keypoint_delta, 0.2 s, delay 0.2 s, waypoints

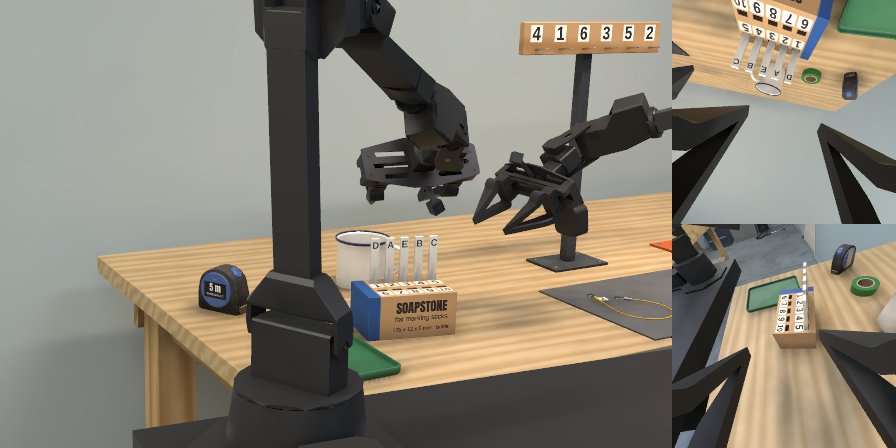R 239 354 1465, -71 55 -44, -52 0 85, 66. L 88 289 1350, -23 56 80, -96 2 -29, 66. Camera 498, 1 24 97, 100 -3 0

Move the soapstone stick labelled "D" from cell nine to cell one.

done
